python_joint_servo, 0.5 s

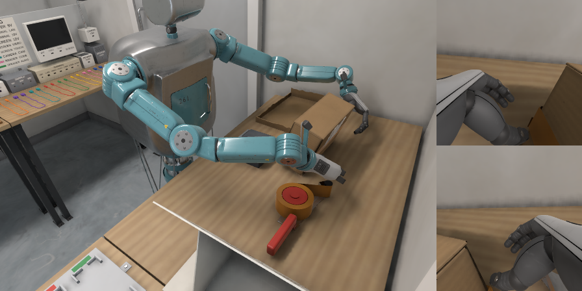R joints 70 1 -39 45 61 -55 41, 683 37 79, -19 76 -62, 96 1 -28, 49, tips 15 15 125, 21 79 125, 4 79 125. L joints 62 38 -26 49 85 -67 17, 658 328 73, -6 -78 -62, -95 -14 27, 50, tips 15 -14 125, 21 -79 125, 4 -79 125. Torso joints 245. Base. Camera 854 -673 645, -54 62 -57, 78 62 -6
right.servo_j([1.227, 0.020, -0.680, 0.780, 1.059, -0.962, 0.719])
right.gripper.move(0.049)
right.move_thumb(0.015, 0.015, 0.125)
right.move_index(0.021, 0.079, 0.125)
right.move_middle(0.004, 0.079, 0.125)
left.servo_j([1.079, 0.664, -0.459, 0.862, 1.480, -1.172, 0.303])
left.gripper.move(0.050)
left.move_thumb(0.015, -0.014, 0.125)
left.move_index(0.021, -0.079, 0.125)
left.move_middle(0.004, -0.079, 0.125)
torso.move(0.245)
base.move(0.000, 0.000, 0.000)

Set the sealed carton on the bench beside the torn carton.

right.servo_j([1.142, 0.194, -0.629, 1.161, 1.009, -1.065, 0.964])
right.gripper.move(0.032)
right.move_thumb(0.016, 0.024, 0.125)
right.move_index(0.021, 0.069, 0.125)
right.move_middle(0.004, 0.070, 0.125)
left.servo_j([0.746, 0.804, -0.269, 1.293, 1.519, -0.884, 0.683])
left.gripper.move(0.032)
left.move_thumb(0.015, -0.024, 0.125)
left.move_index(0.021, -0.069, 0.125)
left.move_middle(0.004, -0.069, 0.125)
